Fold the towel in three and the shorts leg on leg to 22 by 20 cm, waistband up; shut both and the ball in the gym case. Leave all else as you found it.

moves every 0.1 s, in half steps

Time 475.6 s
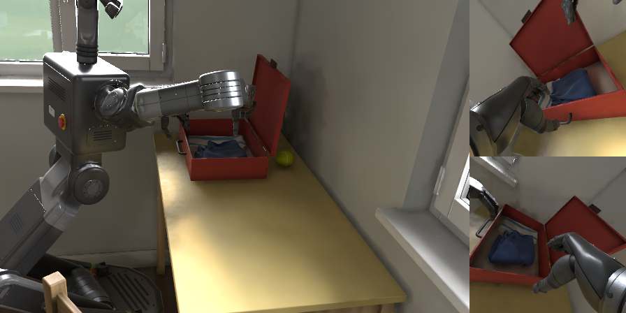C525 R514642630502596528510472596090t515495625i521599626m503599625r487599622l473598606e498579521 L459666659535591523425542450059t515490624i521416626m504416625r487416622l472413609e388670696

R502500494501500498500e500514487
R507502485i500501500e500532475
R512506475503500499500i500499500e498548466
R518506470505498497500i500500499e494554458
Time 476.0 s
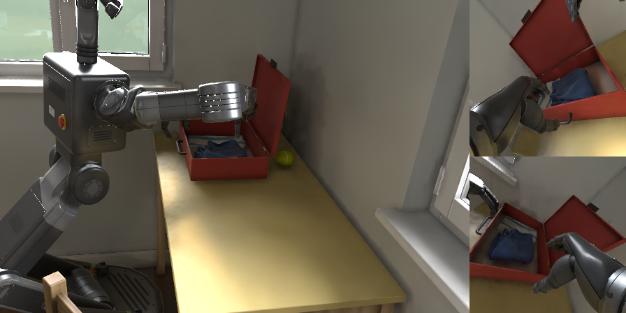C525 R516643626503596529509471595089t515495625i521599626m503599625r487599622l473598606e498585517 L459666659535591523425542450059t515490624i521416626m504416625r487416622l472413609e388670696

R522508463505498497500i500499500e491564455
R524510459505498497500l499501500e487564456
R527512454505498497500t500501500e482570452
R531512449506496496500t500500499r500499500e477564455
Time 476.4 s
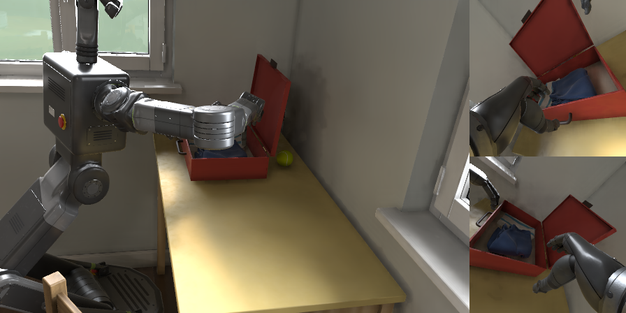C525 R521645618505594533507467594089t515495625i521599626m503599625r487599622l472599605e495597508 L459666659535591523425542450059t515490624i521416626m504416625r487416622l472413609e388670696

R534514446506498496500t500505501i500498500m501498500e475554459
R535514444506498496500t500501500i500499500m501499500e472540462
R532514445508498496500m500499500
R534514446508496496500
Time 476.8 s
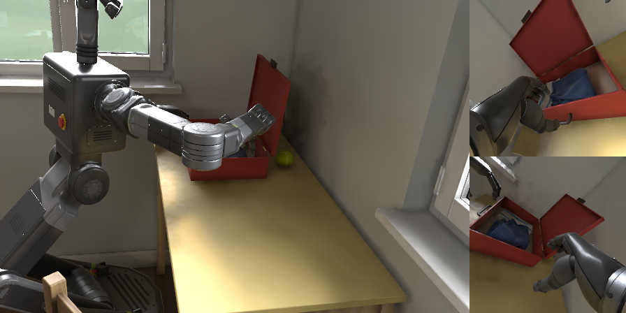C525 R528649607507592538504462592086t515497625i521598626m504598625r487598622l472599605e489607500 L459666659535591523425542450059t515490624i521416626m504416625r487416622l472413609e388670696

R534512446508496496500l501499500
R534514446505496497500i500501500r500499500l501500500
R534514446505498497500i500499500l500499500
R534514446506498496500m500499500l499500500
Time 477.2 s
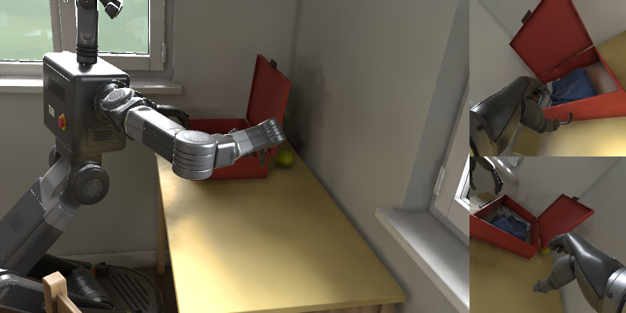C525 R535652596508591542501458591086t515496624i521597626m504598625r487598622l472598606e485611496 L459666659535591523425542450059t515490624i521416626m504416625r487416622l472413609e388670696

R534514446508498496500t500505501l500499500
R534514446508498496500t500501500r500499500
R534514446505498497500t500504500i500498500m500499500
R534514446505498497500t500499500i500499500l500500501
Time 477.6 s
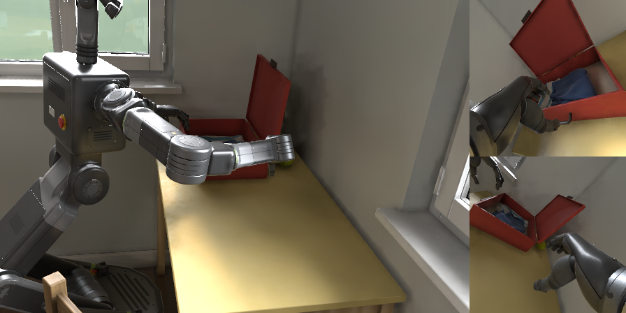C525 R542654584509588546499454589081t515500625i521595626m504596625r487597622l472597605e482613493 L459666659535591523425542450059t515490624i521416626m504416625r487416622l472413609e388670696

R533514448505496497500t500504500i500498500m500498500
R533514450508496496500t500498500i500501500m500499500l501497502
R532512452i500501500l500499500
R529512455505500497500
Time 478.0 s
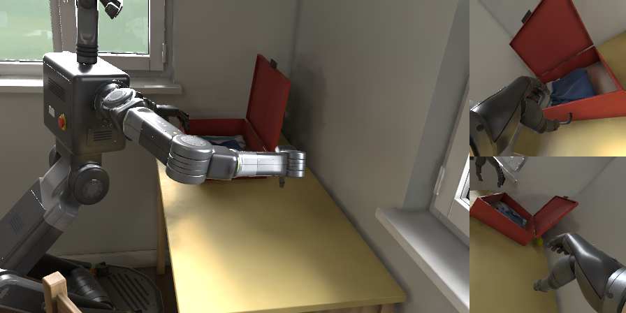C525 R549657574510586550496450586083t515498625i521596626m504595625r487597622l473594607e482613494 L459666659535591523425542450059t515490624i521416626m504416625r487416622l472413609e388670696

R525510462505498497500
R520508469i500499500r500499500
R516506476503498499500t500504500i500498500m500498500
R512504481t500501500i500499500m501500500
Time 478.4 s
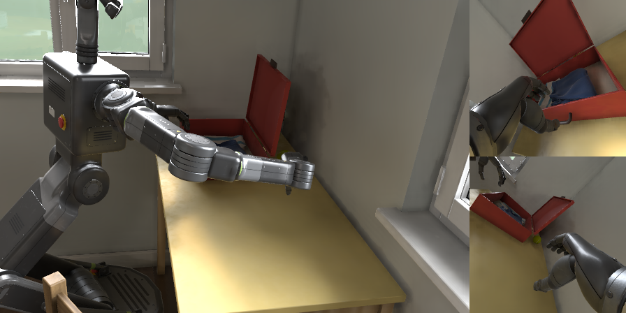C525 R553659568511584553494447585080t515500625i521594626m504594625r487596622l473593608e484612495 L459666659535591523425542450059t515490624i521416626m504416625r487416622l472413609e388670696

R506502487t500505500i500498500m500498500
Rt500498500i500501500m500501500
hold
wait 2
B502499505
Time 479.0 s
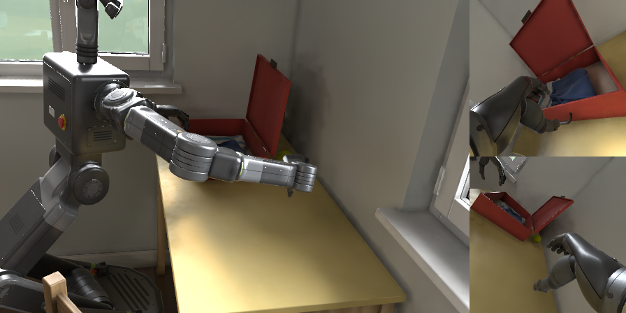C525 R554660567511584553494447585082t515498625i521595626m504595625r487596622l473593608e484612495 L459666659535591523425542450059t515490624i521416626m504416625r487416622l472413609e388670696

B506498518
B513496537
R503500505500500500500 B519495553
B522494561
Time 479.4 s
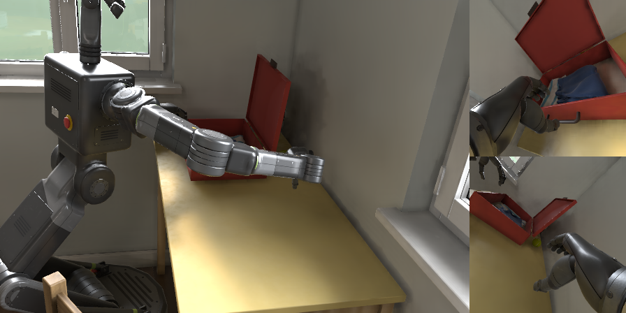C525 R560659583506584554487447584082t515498625i521595626m504595625r487596622l473593608e498612506 L457665666533590526429543443059t515490624i521416626m504416625r487416622l472413609e384670697

B522494561
B518495552
B513497536
B506499517
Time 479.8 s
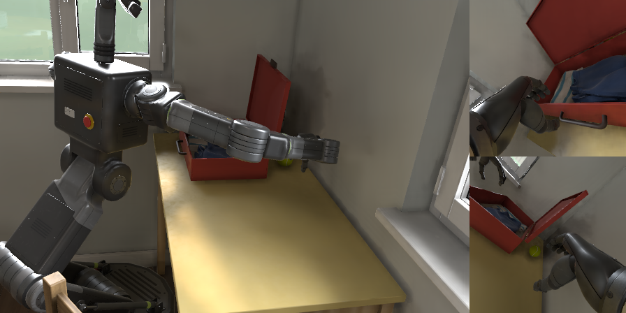C525 R568660612498584554475447581082t515498625i521595626m504595625r487596622l473593608e517612526 L454666680529591531438542433059t515490624i521416626m504416625r487416622l472413609e376670698

hold
hold
hold
hold
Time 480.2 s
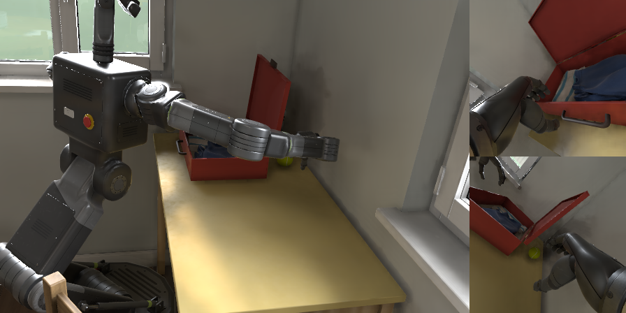C525 R568659613498584554474447581082t515498625i521595626m504595625r487596622l473593608e518612527 L453666680529591531439542433059t515490624i521416626m504416625r487416622l472413609e375670698

hold
hold
hold
hold
R500500506t500502500i500499500m500499500
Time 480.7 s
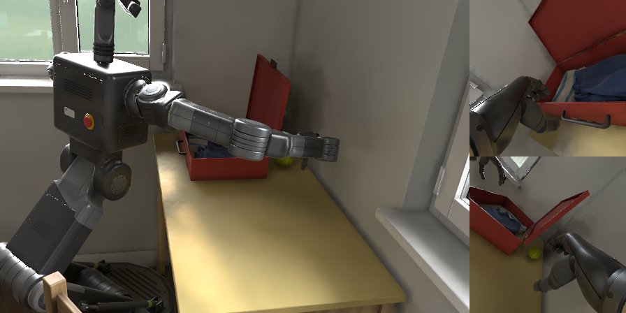C525 R568660613498584554474447581082t515498625i521595626m504595625r487596622l473593608e518612527 L454666680529591531439542433059t515490624i521416626m504416625r487416622l472413609e375670698

R503504516501498498500t500499500i500501500m500501500r500501500
R505508525
R505510531501498496500m500502500l499504498
R506512533501498496500m500501500
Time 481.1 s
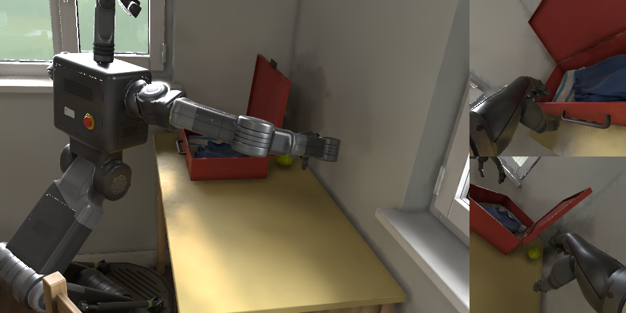C525 R569661617498584555472447580084t515497625i521596626m504596625r487597622l473593608e520610531 L454666680529591531439542433059t515490624i521416626m504416625r487416622l472413609e375670698

R506514540501496496500t500499500i500501500m500501500r500501500l499505498
R504516545501496496500
R504516547502496494500e520502542
R501516549
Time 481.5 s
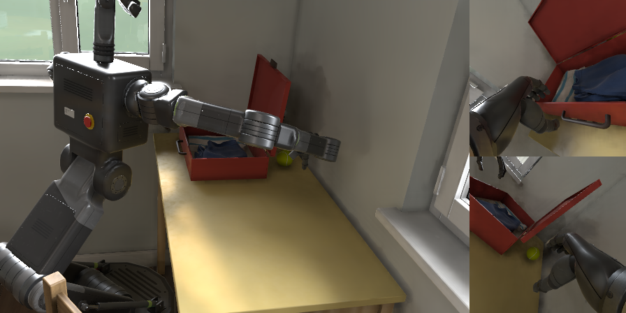C525 R570665626499583556469447579086t515496625i521597626m504597625r487597622l472598606e525609539 L454666680529591531439542433059t515490624i521416626m504416625r487416622l472413609e375670698

R497518547501498496500
R495518549501498498500
R493518548501498498500
R491518549501498498500
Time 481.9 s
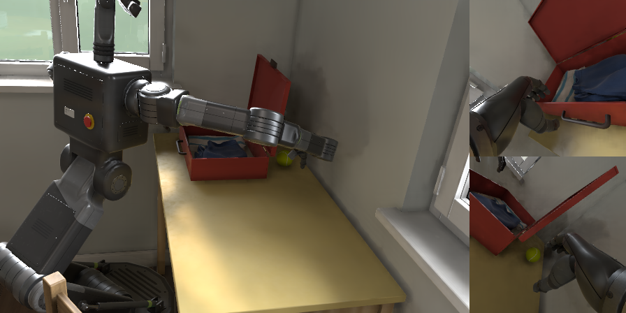C525 R570668634499583556467447578086t515496625i521597626m504597625r487598622l472598606e528610547 L454666680529591531439542433059t515490624i521416626m504416625r487416622l472413609e375670698

R489518549
R489518549501498498500
R491518549
R489516549
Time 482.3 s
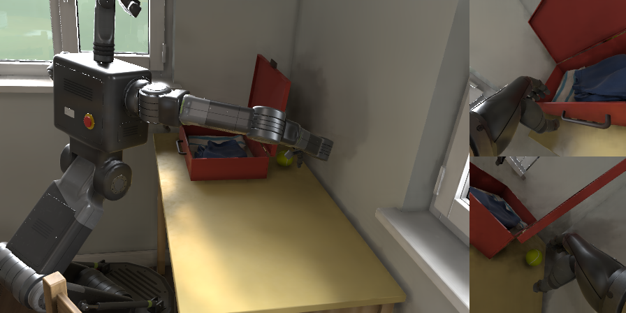C525 R569673644499583556465447577086t515496625i521597626m504597625r487598622l472598606e530612554 L454666680529591531439542433059t515490624i521416626m504416625r487416622l472413609e375670698

R488514551
R489514549
R489512549501498498500
R487510546
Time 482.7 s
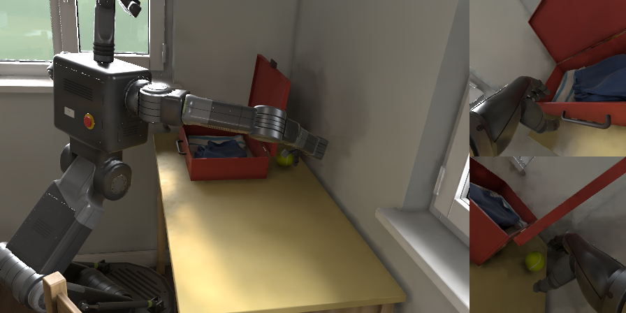C525 R567677655499583556465447577086t515496625i521597626m504597625r487598622l472598606e532614562 L454666680529591531439542433059t515490624i521416626m504416625r487416622l472413609e375670698

R489506543500500500500
R490506537
R492504533
R491502527
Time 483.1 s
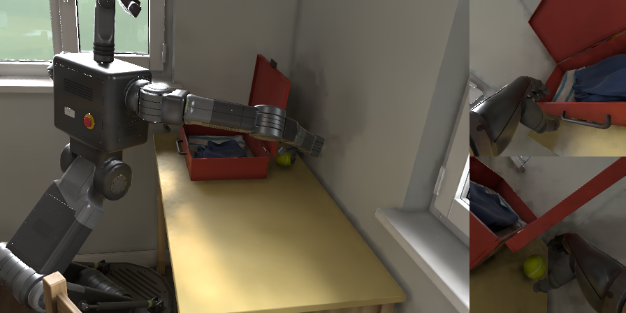C525 R565678663499583556465447577086t515496625i521597626m504597625r487598622l472598606e533615568 L454666680529591531439542433059t515490624i521416626m504416625r487416622l472413609e375670698

R493500521
R494498511
hold
hold
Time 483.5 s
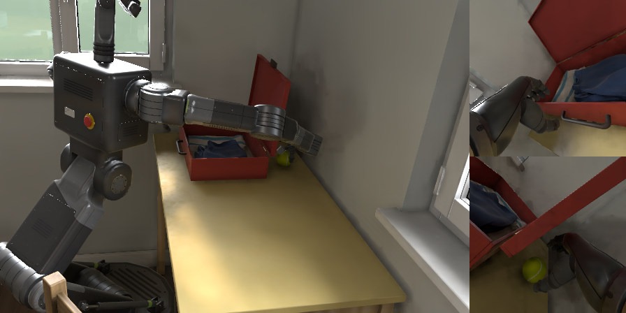C525 R565679666499583556465447577086t515496625i521597626m504597625r487598622l472598606e533616570 L454666680529591531439542433059t515490624i521416626m504416625r487416622l472413609e376670698

hold
hold
R497500501499500497500
R497504503497498497500
R496510507495498496500
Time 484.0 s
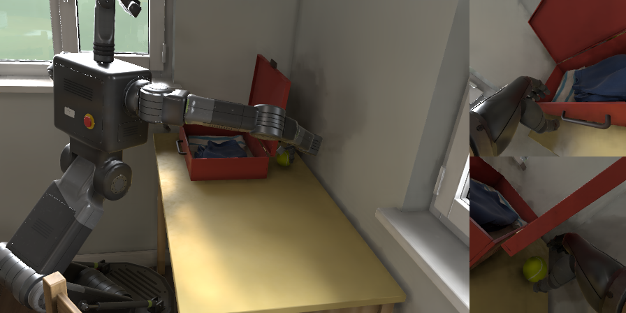C525 R565680666499583555463449578086t515496625i521597626m504597625r487598622l472598606e533616570 L454666680529591531439542433059t515490624i521416626m504416625r487416622l472413609e376670698

R496514507493498496500
R495516509493498496500
R495516509494496494500t500501500i500499500l500499500
R495518509496496494500t500504501i500498500m500498500
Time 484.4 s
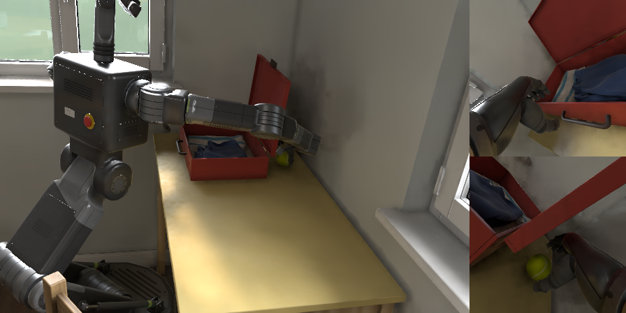C525 R564684668501586551460453579085t515497625i521596626m504597625r487598622l472597606e533616574 L454666680529591531439542433059t515490624i521416626m504416625r487416622l472413609e375670698

R494518511496498494500t500500499i500499500m500499500r500499500
R497516510495500496500t500502500i500499500m500499500
R496516511495498496500t500508501i500496501m500497500l500500501
R499516510t500500499i500500499m500499500
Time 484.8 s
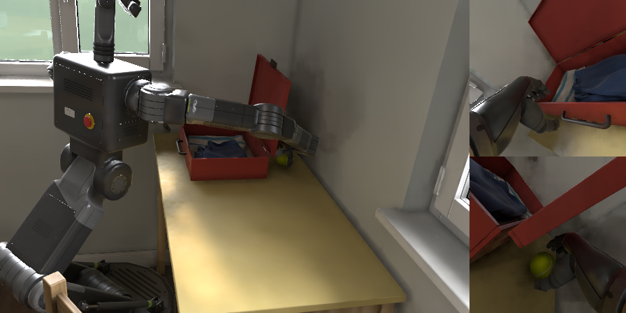C525 R564688670503587549458457580077t515502625i521593626m504594625r487597622l472597606e533618577 L454666680529591531439542433059t515490624i521416626m504416625r487416622l472413609e376670698

R499514510499500497500t500497499i500502499r500499500
R498510508t500496499i500502499m500501500
R498506506499500497500
hold
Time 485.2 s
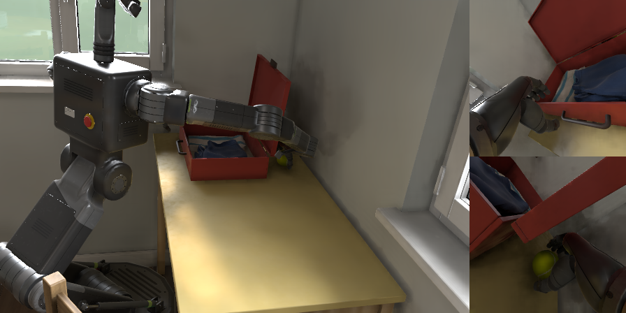C525 R564690672504588548458458580082t515498624i521595625m504595625r487596622l472597606e532620580 L454666680529591531439542433059t515490624i521416626m504416625r487416622l472413609e376670698

hold
hold
Rt500506500i500493500m500494500r500495500l500499501
Rt500512500i500487500m500489500r500490500l501494503
Rt500505500i500498500m500497500r500493500l501492503
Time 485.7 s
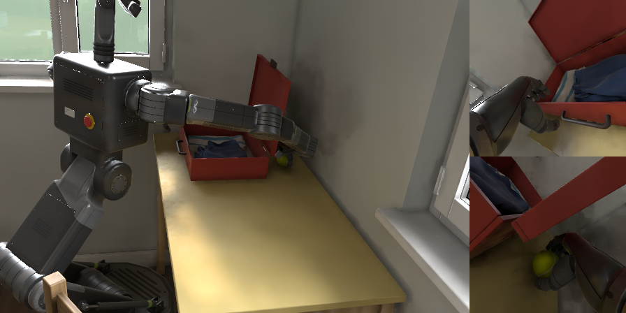C525 R564690672504588548458458580065t515506624i521586625m504587625r487589622l472593608e532620580 L454666680529591531439542433059t515490624i521416626m504416625r487416622l472413609e376670698

Rt500507500i500497500m500499500r500492500l500490502
Rt500501500i500497500m500498500r500499500l500496501
Rt500504500i500494500m500495500r500496500l500497500
Rt500499500i500499500m500495500
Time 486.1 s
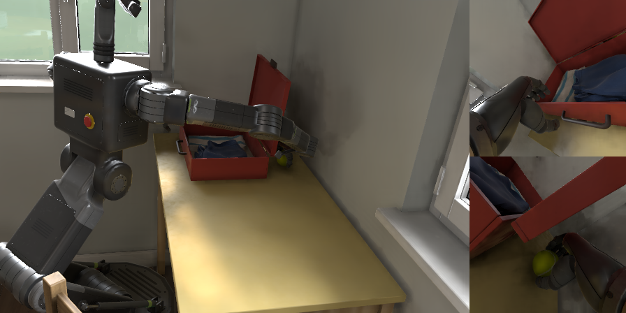C525 R564690672504588548458458580062t515508624i521585625m504586625r487584622l473586609e532620580 L454666680529591531439542433059t515490624i521416626m504416625r487416622l472413609e376670698

Rt500506500i500497500m500499500r500496500l500496500
Rt501515499i500493500m500499500
Rt501523498i500490500m500497500
Rt501520498i500489500m500495499
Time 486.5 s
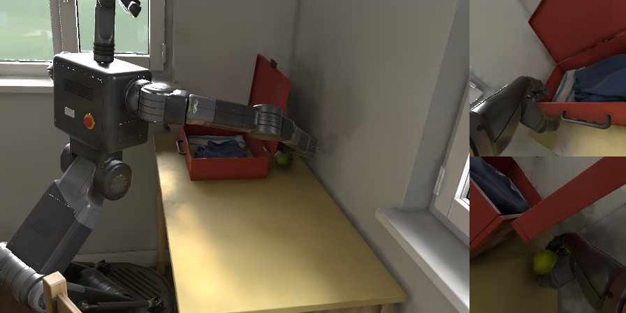C525 R564691672504588548458458580058t515513625i521585625m504587626r487581622l472582609e532620580 L454666680529591531439542433059t515490624i521416626m504416625r487416622l472413609e376670698

Rt501520497i499486499m500492498r500497500l500498500
Rt501517498
Rt501514498i499489499m500493499
Rt500510499i500492500m500496500
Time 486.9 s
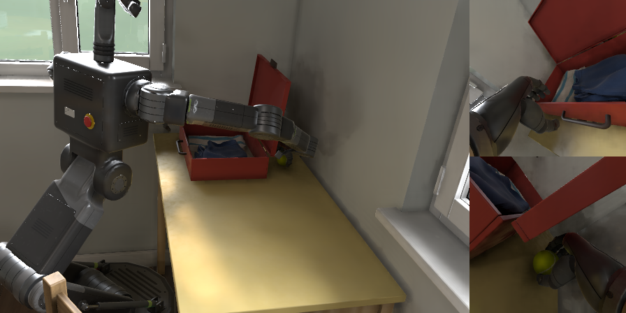C525 R564690672504588548458458580055t515514624i521582625m504584625r487579622l472580609e532620580 L454666680529591531439542433059t515490624i521416626m504416625r487416622l472413609e376670698

Rt500507499i500495500m500498500
Rt500504500i500496500m500499500
Rt500502500i500497500
Rt500501500i500498500
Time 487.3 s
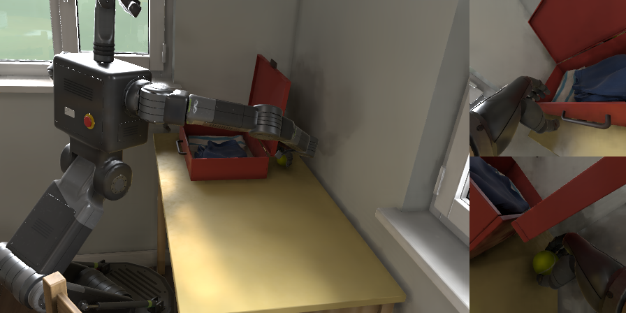C525 R564690672504588548458458580055t515513624i521582626m504584625r487578622l472580609e532620580 L454666680529591531439542433059t515490624i521416626m504416625r487416622l472413609e376670698

Rt500503500i500497500
Rt500509499i500495499m500498500
Rt501515498i500491499m500496500
Rt501517498
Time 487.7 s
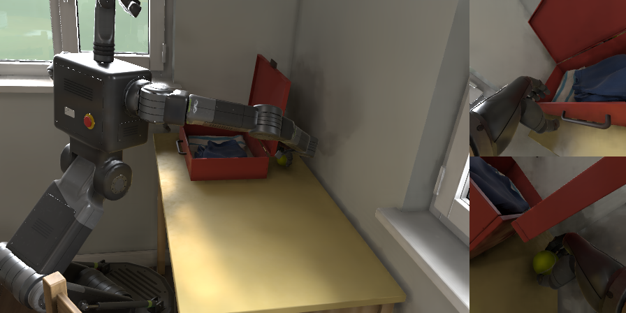C525 R564690672504588548458458580054t515514624i521582625m504583625r487578622l472580609e532620580 L454666680529591531439542433059t515490624i521416626m504416625r487416622l472413609e376670698

Rt501518497i500489499m500494499r500497500l500497500
Ri500488499m500493499
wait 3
R499490497502500501500
R499480496506500502500e502490494
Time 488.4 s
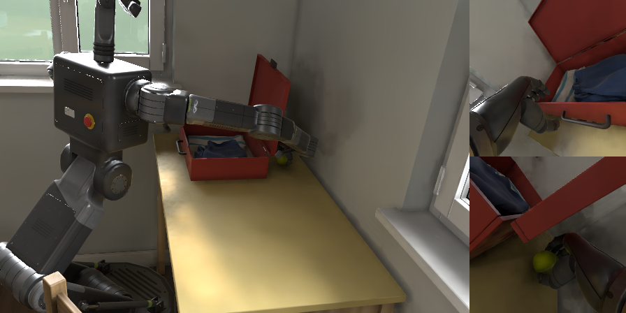C525 R564690672503588548458458580050t515516624i521580625m504582625r487576622l472578609e532620580 L454666680529591531439542433059t515490624i521416626m504416625r487416622l472413609e376670698

R501474492505502504500
R499472489505502504500
R500474485505502504500
R500474485505500504500
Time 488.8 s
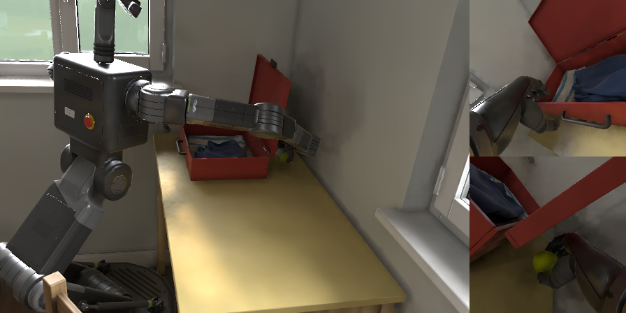C525 R565685669502586552460453579049t515517624i521580625m504581625r487576622l472578609e533617577 L454666680529591531439542433059t515490624i521416626m504416625r487416622l472413609e376670698

R502478480505500504500
R502480475503500503500
R504484468503502503500
R506484462503502503500
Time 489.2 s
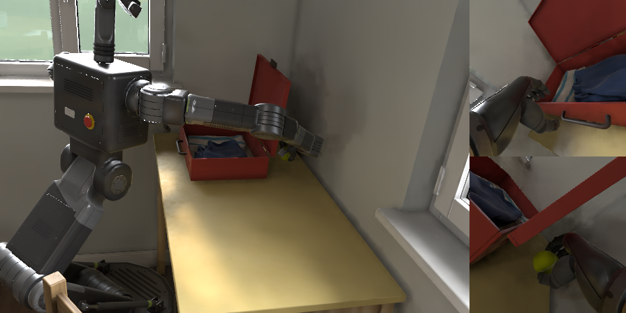C525 R566682664500584554462450578048t515517624i521579625m504581625r487576622l472578609e533616572 L454666680529591531439542433059t515490624i521416626m504416625r487416622l472413609e376670698

R506484456503500503500t500513498
R505484451503500503500
R507484446503500503500
R509484444503500503500
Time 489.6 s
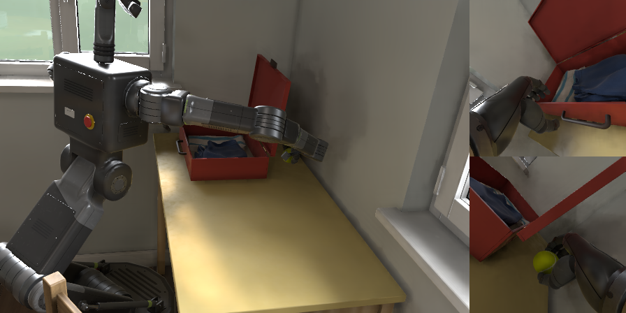C525 R567679654498583556463448577048t514517624i521579625m504581625r487576622l472578609e532615564 L454666680529591531439542433059t515490624i521416626m504416625r487416622l472413609e376670698

R508480442501500504500t501512499i499491499
R508480442501502504500m500496499
R506476435501504504500t501512499i500492499
R506474428
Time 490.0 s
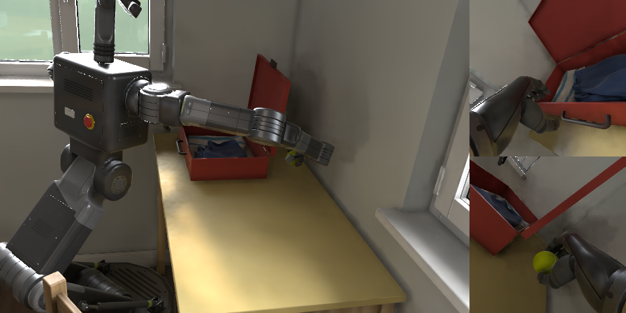C525 R569675642497582557466446577048t514516624i521579625m504580625r487576622l472578609e531613555 L454666680529591531439542433059t515490624i521416626m504416625r487416622l472413609e376670698

R502472423499504504500t501511498
R500472422499506504500m500497500
R496470427501508504500t501510499i500493500
R490470438501508504500t501511499
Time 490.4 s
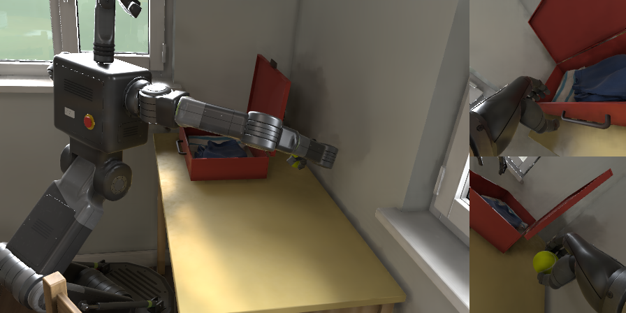C525 R569670627498582557471445578049t515516624i521579626m504581625r487576622l472578609e526612542 L454666680529591531439542433059t515490624i521416626m504416625r487416622l472413609e376670698

R483470455498510506500
R477472474498512506500t501514498i499490498m500495499r500498500l500498500
R465472485498514508500t501513498i499491498r500497500l500497500
R449472490497518510500t501512499i500492499
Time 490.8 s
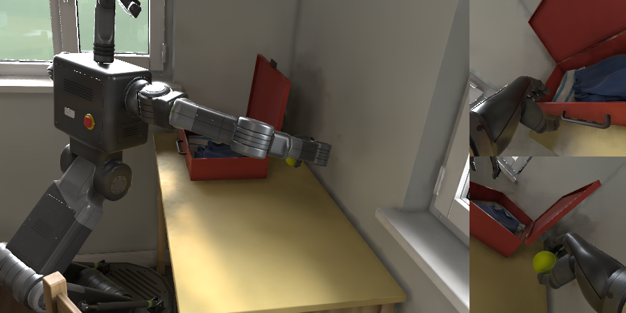C525 R564665621499583556480445581049t515516624i520579625m504580625r487573622l472575609e520612530 L454666680529591531439542433059t515490624i521416626m504416625r487416622l472413609e376670698

R436470490499522510500
R428470490499524510500
R423472490499526510500t501511498e435512433
R422476494499526508500t501510498i500493499m500497499e435508439
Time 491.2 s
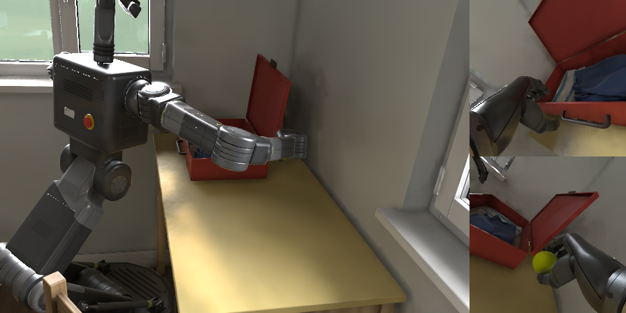C525 R550660619503584554499446584049t515516624i521578625m504580625r487573622l472575609e508614516 L454666680529591531439542433059t515490624i521416626m504416625r487416622l472413609e376670698

R432482497502528507500t501508499i500494499m500497500
R441488500501526504500t501509499
R451494509499526504500t501512499i499493500
R458496520496524501500i499493499
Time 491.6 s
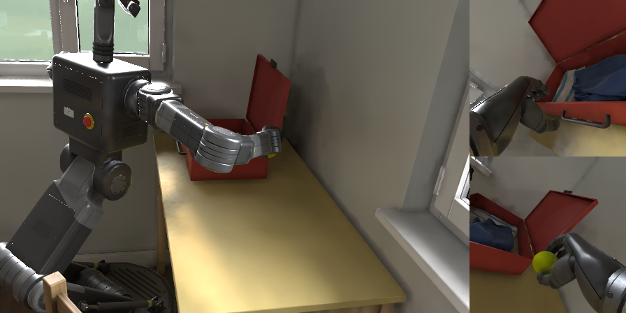C525 R539658620510584553516446583049t515515624i521579626m504580626r487573622l472575609e499611508 L453666680529591531439542433059t515490624i521416626m504416625r487416622l472413609e375670698

R469498526496518501500m500496499
R479498527496512501500
R484498524496510501500
R484496524496508501500t501510499m500497500
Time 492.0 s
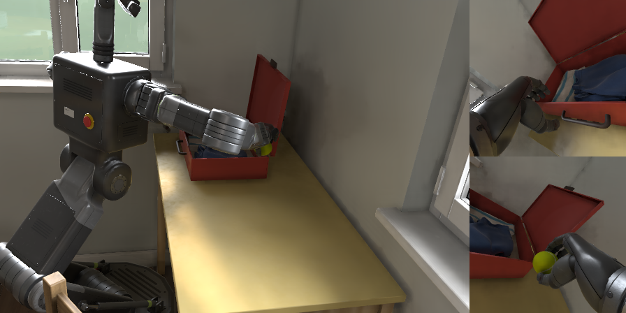C525 R536658624514586550523448582049t515515625i520578625m504580625r487573622l472575609e502601511 L454666680529591531439542433059t515490624i521416626m504416625r487416622l472413609e375670698

R481498526495508503500i500494500
R481498532493510502500t500510499
R480500538493510502500
R479500539493510502500t500509499m500497499
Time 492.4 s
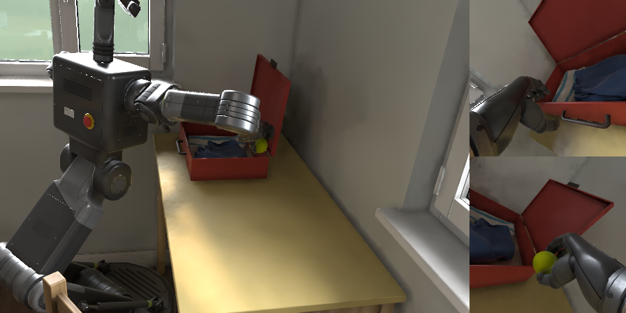C525 R532659630516588545530452583049t515515625i520579626m504580626r487573622l472575609e509591519 L453666680529591531439542433059t515490624i521416626m504416625r487416622l472413609e375670698

R478498541493512502500e533498540
R475498551491514503500t500508499i500494499m500498499e540528540
R472498562489516503500e545592535
R474500561488516505500t500509499e536670526
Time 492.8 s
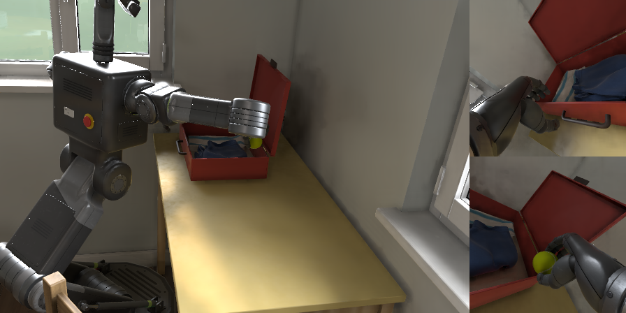C525 R527659640519591537539459582050t515515624i521579625m504580625r487573622l472575609e517597527 L453666680529591531439542433059t515490624i521416626m504416625r487416622l472413609e375670698

R478500550490512505500t501512498i500493499m500497499e515708524
R482498545492508504500t501514498i500492499m500496499e505682550
R482500543492510504500t501515498i500491499e503644570
R478500556492512504500t501516498m500495500e508622599
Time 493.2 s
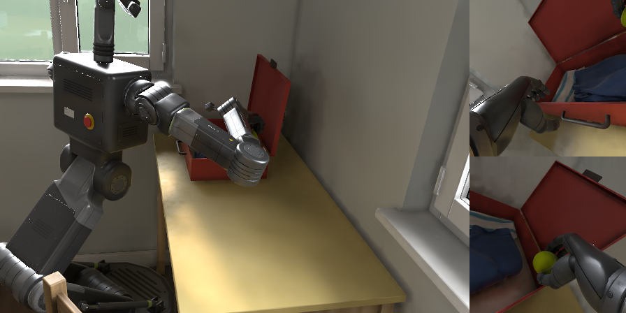C525 R524659649517594530547465581049t515516624i521579625m504580625r487573622l472575609e519634536 L454666680529591531439542433059t515490624i521416626m504416625r487416622l472413609e376670698

R476500564491514503500e508602618
R476500570491514503500t501514498
R478500569490514505500t500512498
R478502569492514506500t500510499i500493499m500496499
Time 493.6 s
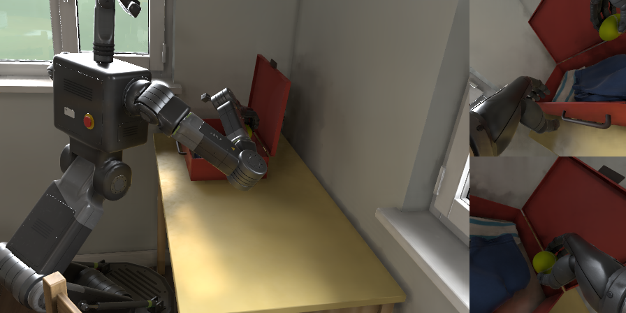C525 R519660662516596522556472578048t515516624i521578625m504580626r487573622l472575609e520651560 L454666680529591531439542433059t515490624i521416626m504416625r487416622l472413609e376670698

R477502566492514506500t500509499m500497499
R477502566492514504500t500508499i500494499e496510604
R478502569492512504500t500507499i500495499e494502599
R481502567494512504500i500495500m500498500e487500593
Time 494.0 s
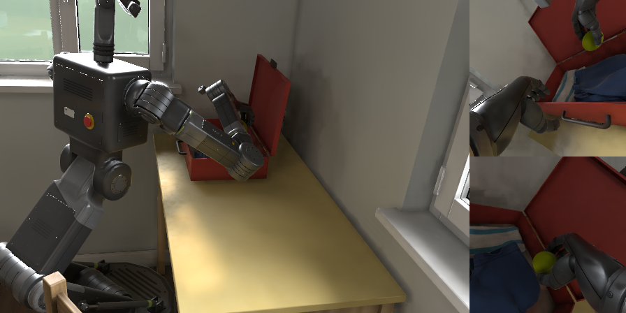C525 R515661676514598516564479574049t514515624i521578625m504580625r487573622l472575609e519655582 L454666680529591531439542433059t515490624i521416626m504416625r487416622l472413609e376670698

R479502567494512506500t501510499i500494500
R479502565494512504500t501513498i500493499m500497499
R479504565494512504500t501514498i500492499m500496499
R480506563496510505500
